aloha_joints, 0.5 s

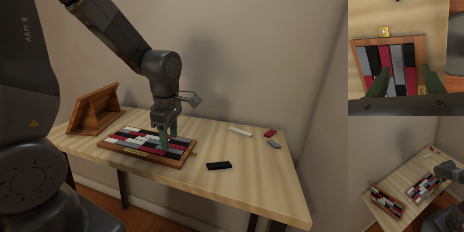R joints 9 16 116 3 41 71, 381 -111 76, 15 2 -99, -98 -12 -15, 54. Torso joints 408. Base. Camera -20 -363 342, 80 47 -37, 51 -86 0
[0.165, 0.275, 2.018, 0.059, 0.707, 1.242, 0.49, 0.408, 0.000, 0.000, 0.000]

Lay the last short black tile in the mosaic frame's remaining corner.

[-0.122, 0.129, 1.903, -0.002, 1.023, 1.575, 1.00, 0.408, 0.000, 0.000, 0.000]
